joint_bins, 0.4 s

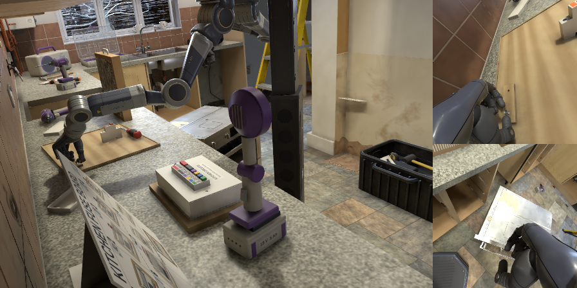R joints 93 66 -85 128 63 -98 59, 317 -308 1092, -30 25 -92, 81 -44 -39, 8, tips 18 31 106, 18 64 108, 7 43 74, -10 40 66, -22 39 59. L joints 57 47 -28 43 51 -65 -58, 538 531 932, 0 0 -100, -98 21 0, 8, tips 17 -31 106, 18 -63 108, 6 -44 74, -10 -40 66, -22 -39 60. Torso joints 729. Base. Camera -327 1429 1402, 33 -87 -37, -94 -31 -10

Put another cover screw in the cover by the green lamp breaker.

128 128 128 128 128 128 128 21 128 128 128 128 128 128 128 128 128 128 128 128 128 128 128 128 127 128 127 128 129 127 10 128 125 129 129 132 128 128 128 128 128 128 128 128 128 128 128 128 128 128
